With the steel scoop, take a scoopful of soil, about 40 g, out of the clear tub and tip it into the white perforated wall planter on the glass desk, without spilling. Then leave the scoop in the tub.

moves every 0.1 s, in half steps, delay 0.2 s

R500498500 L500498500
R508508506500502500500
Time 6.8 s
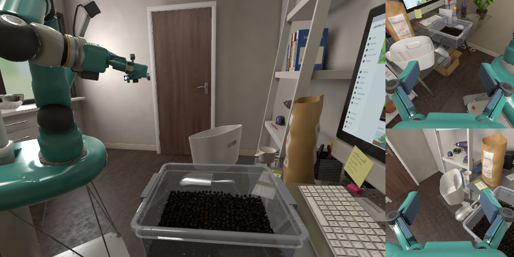C515 R462495380568518572568523430096e395452396 L429505516545527415411508456096e342462537

R520526513499506502494
R534546524498510503500
R548560532498514503493
R557570537496518505500
R563574539496520505493
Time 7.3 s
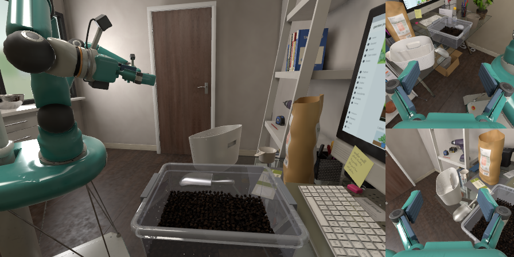C515 R468502384571519568564523427089e394452396 L429505516545527415411508455096e342462537

R566576539495522506500
R566578539493524509493
R566578539492526514500
R563580539492526519494
R559580538490524525500
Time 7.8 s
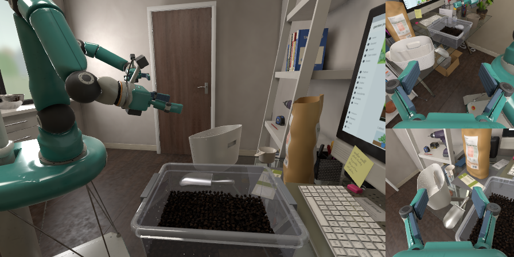C515 R487525395582528550545523414073e398455389 L429505516545527415411508455096e342462537

R556578538488520529493
R552574538488518531500
R550568536489518534493
R548558532489516534500
R551550529487514533494
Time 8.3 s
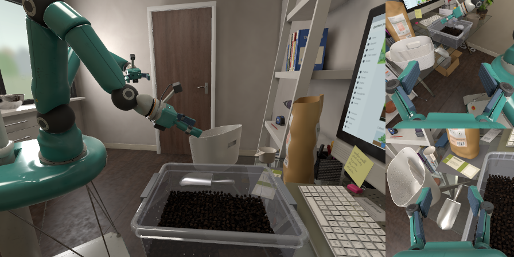C515 R501544405580551533524524406061e408458387 L429505516545527415411508455096e342462537

R553544523486512535500
R552538520486512535494
R553530513487514533500
R553528510487514533493
R549526508487512533500
